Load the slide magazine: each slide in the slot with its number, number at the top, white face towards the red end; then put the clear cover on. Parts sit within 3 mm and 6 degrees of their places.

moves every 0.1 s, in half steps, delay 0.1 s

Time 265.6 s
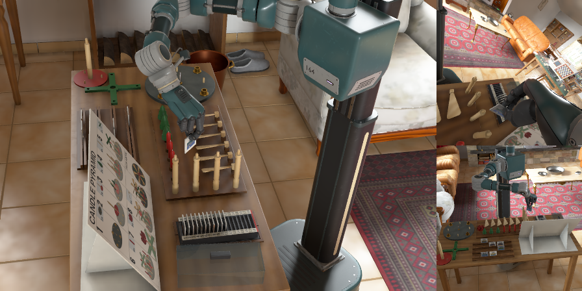C539 R497730541506600496585493447000t515538624i524552625m506553625r490542556l478541551e478677637

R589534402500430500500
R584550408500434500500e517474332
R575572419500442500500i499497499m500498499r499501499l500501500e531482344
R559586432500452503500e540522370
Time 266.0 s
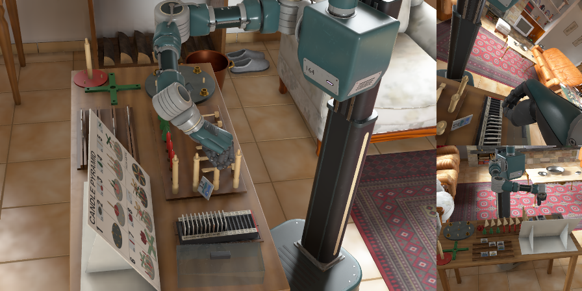C539 R514739522507600500600493494000t515541623i524550625m506551624r490542556l478541551e477679603

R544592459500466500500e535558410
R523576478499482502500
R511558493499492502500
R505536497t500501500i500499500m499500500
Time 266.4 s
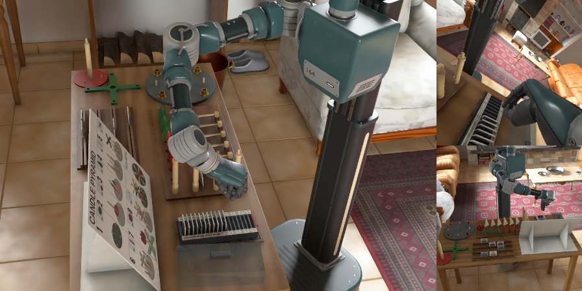C539 R522756514507600502599493515000t515541623i523550625m506550624r490543556l478542551e484686583

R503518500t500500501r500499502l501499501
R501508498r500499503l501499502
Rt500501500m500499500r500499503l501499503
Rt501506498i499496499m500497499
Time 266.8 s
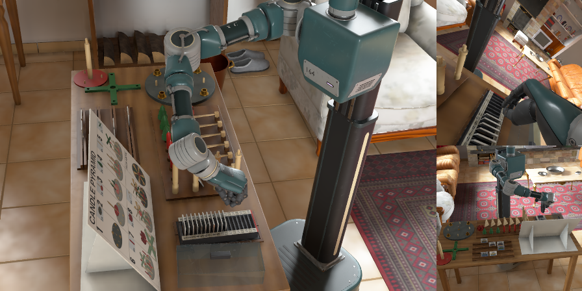C539 R522760513507600501598493516000t515540624i524550625m505551624r490542558l478541552e485689582

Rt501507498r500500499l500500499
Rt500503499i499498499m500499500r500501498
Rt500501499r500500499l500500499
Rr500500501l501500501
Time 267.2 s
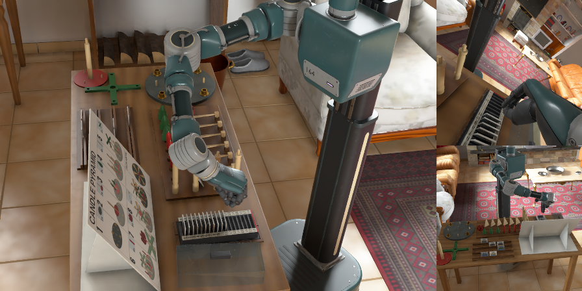C539 R522760513507600501598493516000t515541624i523550625m506550625r490542558l478541552e485689582

R500492500t501500500i500501500m501501500
R497478500t500493501i501510501m501510501r500498503l500500503
R489458504500510500500t500484501i502518501m500516501r500498504l500500503
R480442512502528501500t500482500i501519500m500520500r500499503l500500503
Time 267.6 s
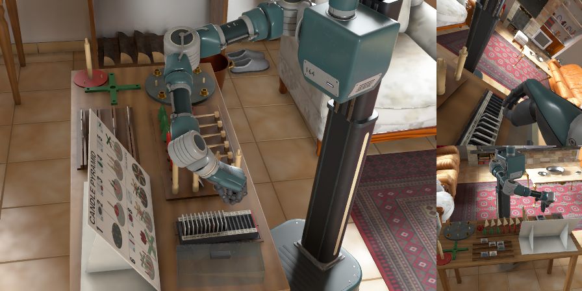C539 R521757513507600501599493516004t515537624i524555626m507556625r490541560l478541555e485688582

R474438522502548504500t500487500i500514500m500514500r500500502e469458565
R475442531505564504500t500494500r500500502l500500502
R475452534505574504500r500500502e471452595
R478462533506576502500r500500502e479452597
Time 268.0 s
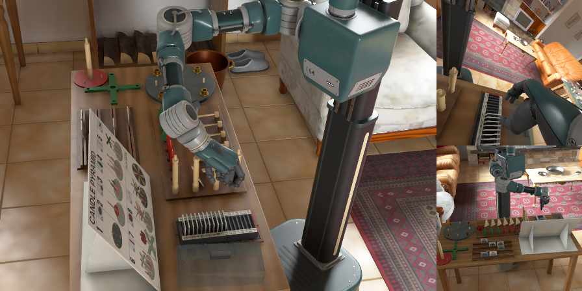C539 R515745518505600502598496478036t515521624i524572626m506572625r490540564l478541557e479680595

R478468533506576502500r500500502l500499501e487450591
R479472535506576499500e494454586
R479474535506578499500e500450578
R482482534506578499500l501499501e507444570
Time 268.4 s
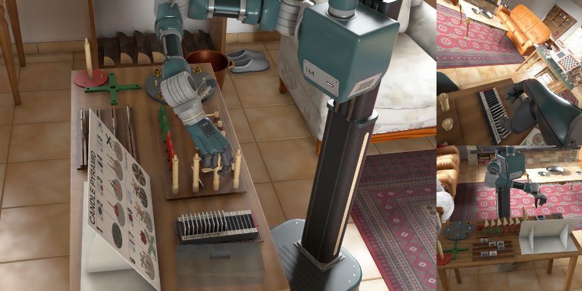C539 R510738526505600504572499430037t515521624i524573626m506573625r490540566l478540559e476670614

R482484534506576499500e513436560
R482484534505576497500e519428549
R482488534505574497500
R485490534505572497500e522442533
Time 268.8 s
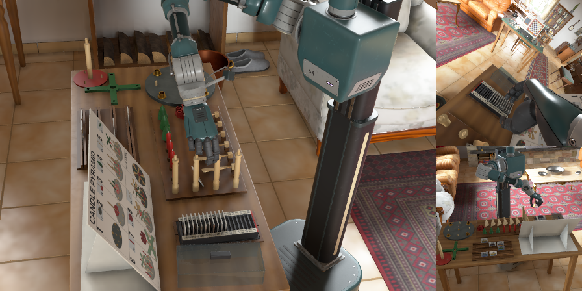C539 R505735533508600505524502403037t515521624i524573626m506573625r490540566l479539560e479656627

R486494535505570494500e512486541
R485498537505572494500e500534557
R481502539505576494500e493558562
R480504540502578494500
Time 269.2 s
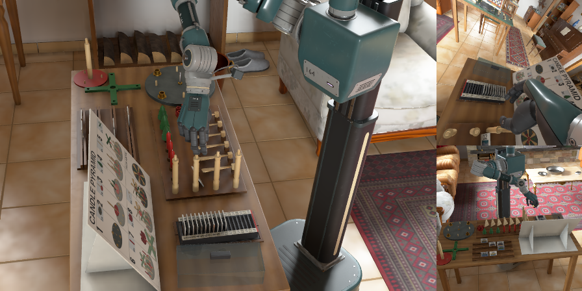C539 R502735541514599503474506404037t515521624i524573626m506573625r490540566l479539560e481652636

R481506542502578494500
R484512544502578494500
R485522547501578493500
R484540554499574494500e500530518
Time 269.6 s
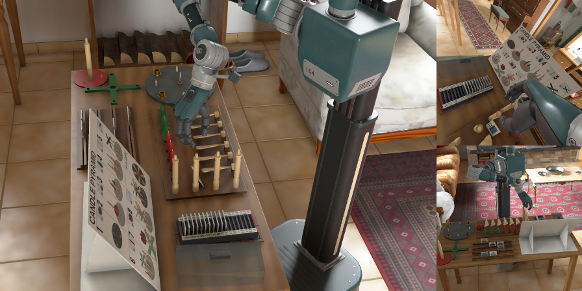C539 R497736550518598494427510432037t515521624i524573626m506573625r490540566l479539560e481660644

R487560557499564494500e500534513
R496584549500540497500e497550513
R505594535501518498500e498570509
R510588519
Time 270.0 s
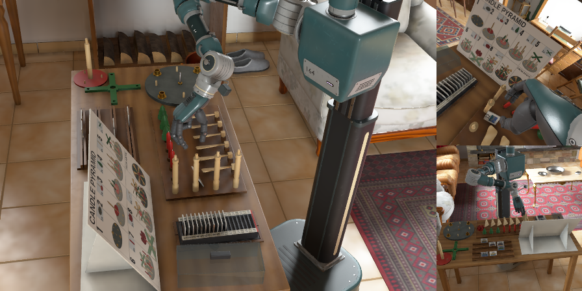C539 R495750560518597487408512464037t515521624i524573626m506573625r490540566l479539560e481668647

R511568506502500501500
R510544498
R510526498
R507512498
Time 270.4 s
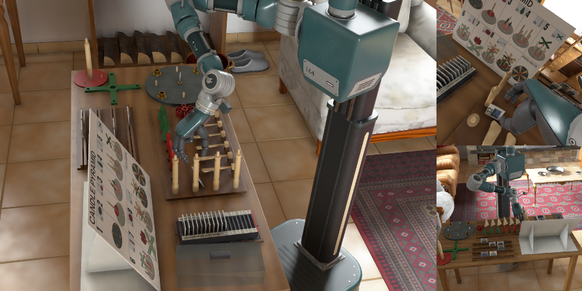C539 R497763561518598487407512465037t515521624i524573626m506573625r490540566l479539560e480678646

hold
hold
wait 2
R505516497501498498500
R508532494504498498500
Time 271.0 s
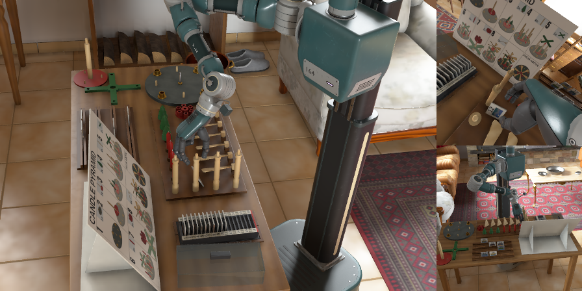C539 R497764561518598487407512465037t515521624i524573626m506573625r490540566l479539560e480680645

R509540492
R508536494
R510528498e503530497
R510520500e503526505
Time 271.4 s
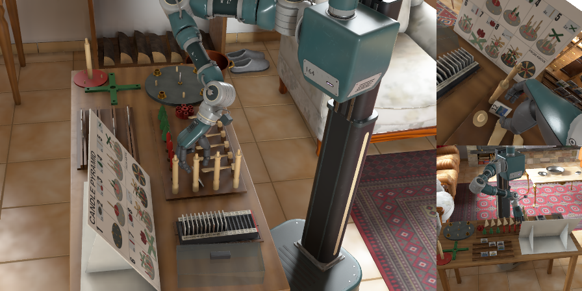C539 R498771559519598489408514464037t515521624i524573626m506573625r490540566l479539560e479684641

R509512502e503516503
R507506501e502508504
hold
hold
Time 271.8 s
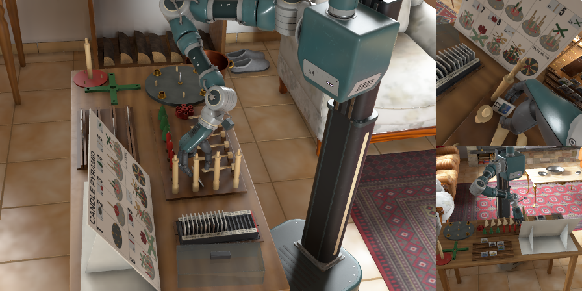C539 R499774560519598489408514464037t515521624i524573626m506573625r490540566l479539560e479688641

R503498500
hold
Rt500503500i500496500m500497500
Rt500505500i500493500m500495500
Ri500493500m500495500
Rt500504500i499493500m500495500
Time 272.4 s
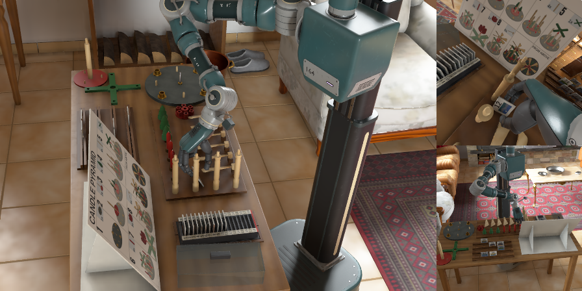C539 R500774560519598489408514464031t515523624i524569626m506570625r490540566l479539560e479688641

Rt500504500i500493500m500495500
Rt500504500i500493499m500495500
Rt500504500i500493499m500495500
Rt500504500i500494500m500495500
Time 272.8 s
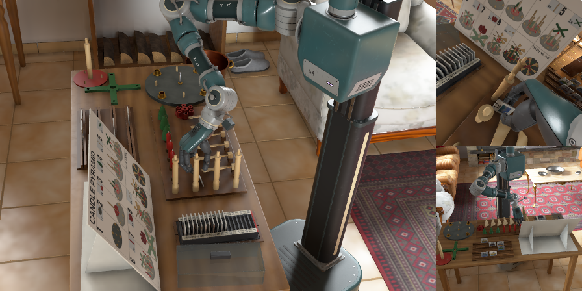C539 R500774560519598489408514464019t515528624i524560626m506564625r490540566l479539560e479688641

Rt500504500i500495500m500495500
Rt500505500i500495500m500495500
Rt500505500i500496500m500495500
Rt500505500m500494500
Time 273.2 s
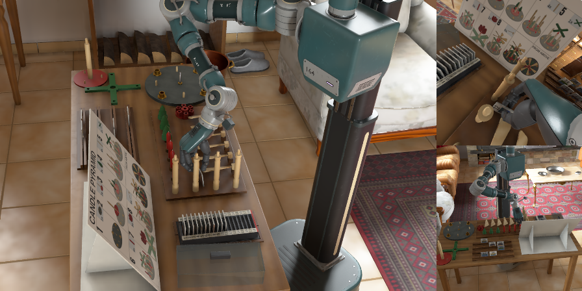C539 R500774560519598489408514464007t515533624i524553626m506557626r490540566l479539560e479688641

Rt500505500m500495500
Rt500502499i499497499m500499499
Rt500506498i498495498m500499498r500500498l500500498
Rt500508497i498494498m499498498r500500497
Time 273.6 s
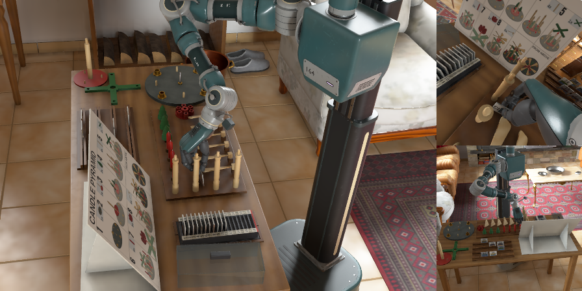C539 R500774560519598489408514464001t515536625i524552626m506552626r490540566l479539560e479688641

Ri499496498r500500497l501500497
Rt501508497i499495498m500496498r500500497
Rr500500497l501501498
Rr500500497l500500498
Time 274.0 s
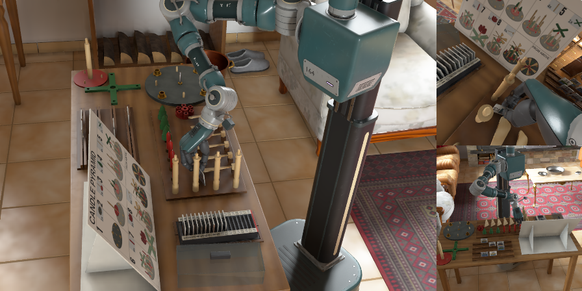C539 R500774560519598489408514464000t515537624i524550625m506553625r490540563l479539557e479688641

hold
Rr500501497l500500498
R503494500
R501488498t502508498r500501497l500501498
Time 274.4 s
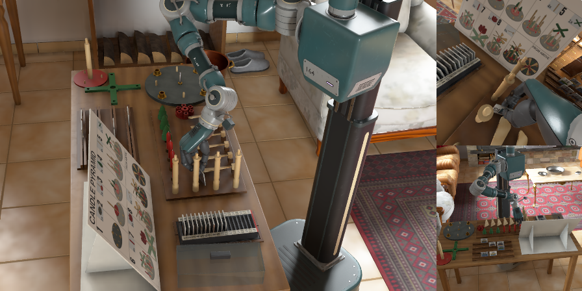C539 R500774560519598489408514464000t515537624i524550625m507553625r490540559l479540554e479688641

R497476500
R495462503
R491446508r500501499l500501499
R488432511e509460539
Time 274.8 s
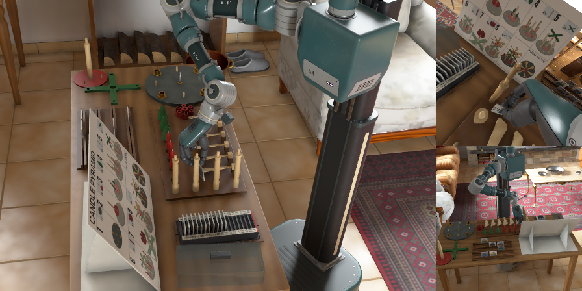C539 R498768560519598489408514464000t515537624i524550625m507553625r490541557l478540552e479685643

R487420513
R487412513r499502499l500501499
R488410508e517454542
R490410497500498497500e514454527
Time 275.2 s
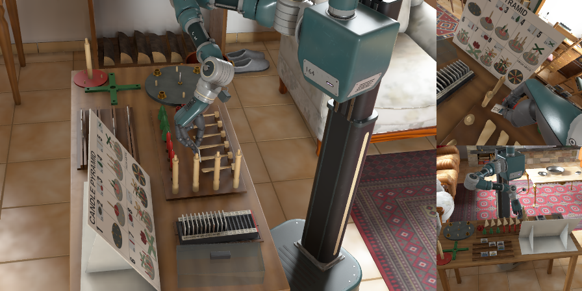C539 R495752563519598489408514464000t515537624i524550625m507553625r490543556l478542551e482677651

R495412478503490497500e505454507
R503416461508478496500
R509428448515462494500
R516446443520448491500
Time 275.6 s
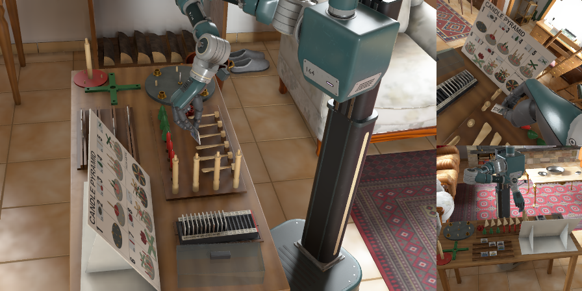C539 R494734558521598495412517455000t515537624i524550625m507553625r490543556l478542551e483667652

R519462443523440491500
R522474445525438492500
R525480448525438495500e488472417
R525486451525438498500e492474413
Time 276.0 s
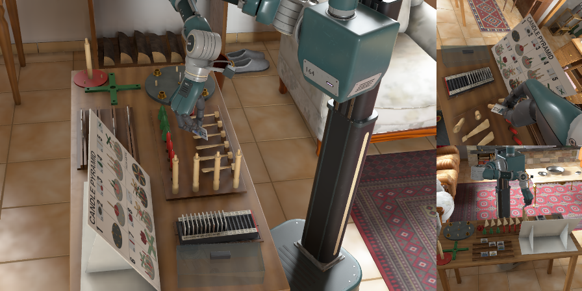C539 R498727548524595522440532427000t515537624i524550625m507553625r490543556l478542551e480660638

R527490452524438502500e496480411
R527494455526438503500e500486409
R528496456525438505500e505490406
R530498455523440506500e511492405
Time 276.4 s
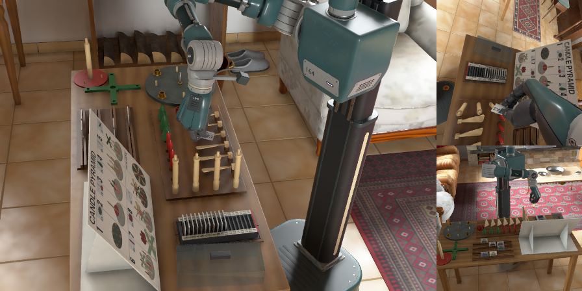C539 R502725539508588546475547415000t515537624i524550625m507553625r490543556l478542551e479655618

R531500456524440509500
R532502459522438511500
R532502461521438512500
R532506461521438515500
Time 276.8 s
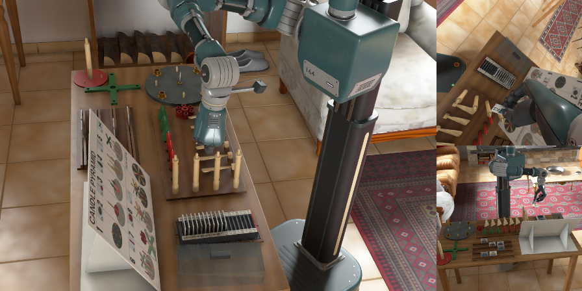C539 R507725531479579557509560421000t515537624i524550625m507553625r490543556l478542551e482653598

R532508461519440518500e536494416
R533510463519440518500m499497499e538494423
R534510466517438520500e539494431
R535514467515438520500e539498437
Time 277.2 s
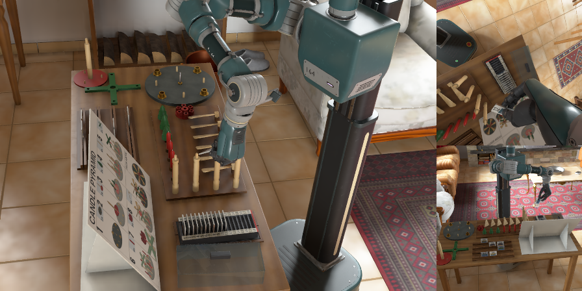C539 R511726523445567551533573440000t515537624i524550625m506553625r490543556l478542551e489652581

R534514466512440523500e540496442
R532516467511440525500e540500445
R533518470509438523500e530516455
R533522470509438523500e516544462
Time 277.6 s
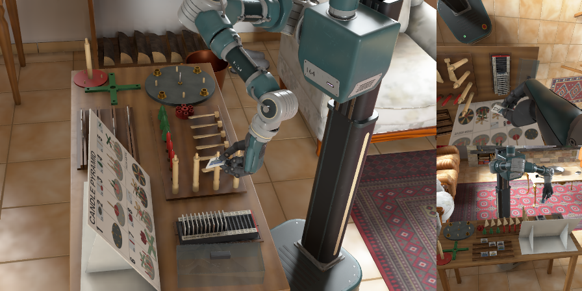C539 R517729515418552525541583464000t515537624i524550625m506553625r490543556l478542551e497651569

R533526470505438525500e505568468
R533528470504440527500e500580474
R533532473501440527500e500580482
R536536472500438526500e500580487
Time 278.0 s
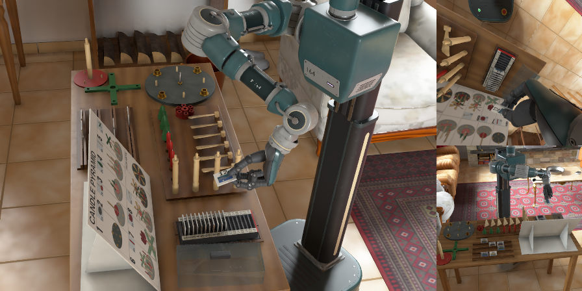C539 R523734507407536488537592485000t515537624i524550625m506553625r490543556l478542551e499663562

R536544472497438526500e499584492
R537550471497440526500
R540562471495442525500e505598504
R545570470493446521500e502622517
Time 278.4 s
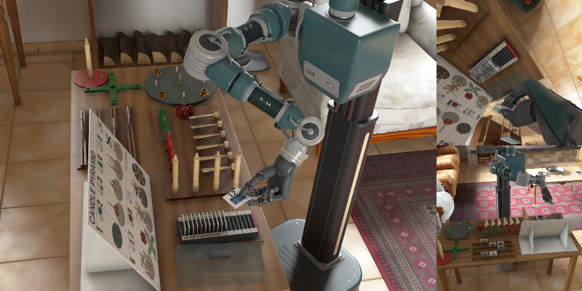C539 R530742499417518448524597496000t515537624i524550625m506553625r490543556l478542551e500679559

R545582480494462513500e511630522
R544582484495476509500e523616519
R539574493e529604519
R530562501500496503500e526582519
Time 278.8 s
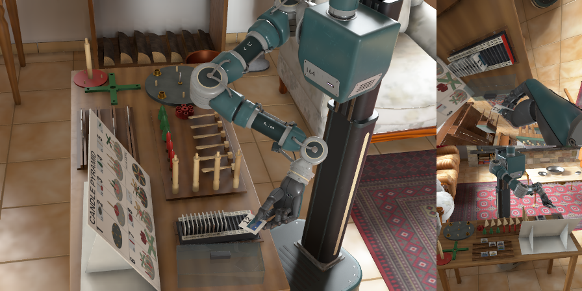C539 R540758493431509428516599497000t515537624i524550625m506553625r490543556l478542551e503704562

R517542504e520556517
R510528503500500500500e511538515
R506514502e505524512
Re503520513
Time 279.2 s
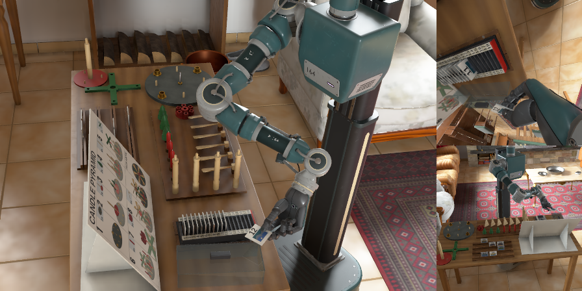C539 R544766494431509428516599497000t515537624i524550625m506553625r490543556l478542551e508717565

Re501518514
hold
R502500501e501510508
hold
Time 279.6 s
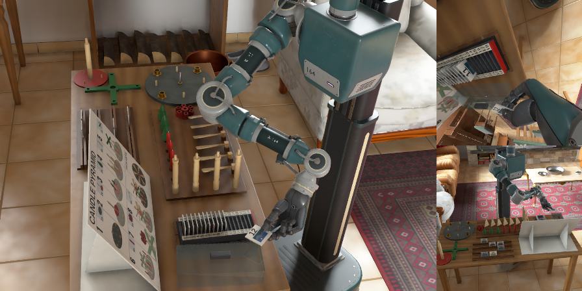C539 R544766494431509428516599497000t515537624i524550625m506553625r490543556l478542551e508720568

hold
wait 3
R503502503
hold
R500500503
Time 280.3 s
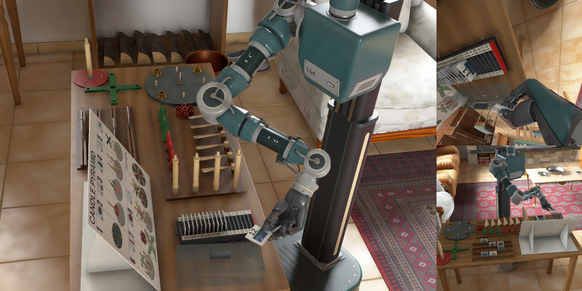C539 R544766494431509428516599497000t515537624i524550625m506553625r490543556l478542551e508721568

hold
hold
R503514500500500503500e508520509
R503528503e515538520
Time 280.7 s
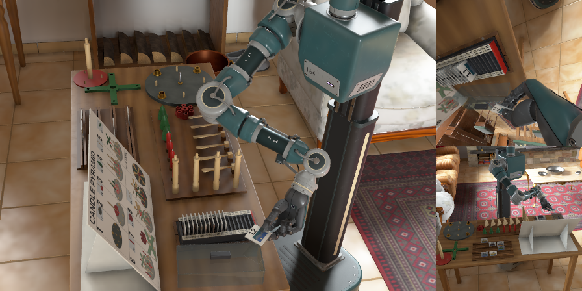C539 R544766494431509428516599497000t515537624i524550625m506553625r490543556l478542551e508721568

R503536503500500503500e517546527
R500532503e517542527
R502524501e515534523
R503516503e512524517
